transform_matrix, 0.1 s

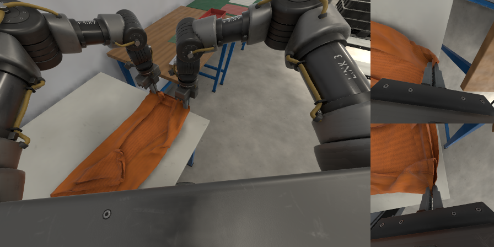R 508 -45 106, -3 2 -100, 81 -59 -4, 5. L 619 105 105, 10 -7 -99, 80 -59 12, 3. Base. Head -5 58. Camera 119 -6 573, 53 -5 -85, -9 -100 0
right matrix: 0.589 0.807 -0.032 0.508 0.808 -0.589 0.022 -0.045 -0.001 -0.038 -0.999 0.106; gripper: 0.005
left matrix: 0.597 0.795 0.103 0.619 0.802 -0.593 -0.069 0.105 0.006 0.124 -0.992 0.105; gripper: 0.003
base: 0.000 0.000 0.000
head: -0.088 1.013

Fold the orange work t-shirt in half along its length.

right matrix: 0.598 0.800 -0.052 0.500 0.802 -0.597 0.032 -0.039 -0.006 -0.061 -0.998 0.126; gripper: 0.002
left matrix: 0.605 0.788 0.119 0.611 0.797 -0.598 -0.090 0.112 0.000 0.149 -0.989 0.126; gripper: 0.002
